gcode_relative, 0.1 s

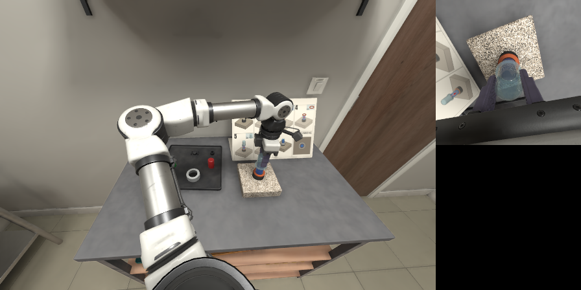R 614 -272 141, 0 0 -100, -97 26 0, 38. Base. Head -12 40. Camera 253 -17 557, 75 -16 -64, -21 -98 0

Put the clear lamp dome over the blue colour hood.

G91 G1 X-0.4 Y-0.6 Z-9.2 A0.0 B0.0 C0.0 S35.7
